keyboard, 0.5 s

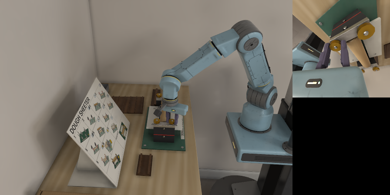R 97 657 934, 0 100 0, -91 0 42, 27. Base. Camera 783, 0 50 87, 100 1 0

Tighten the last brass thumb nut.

> d12 w6 e64 x8
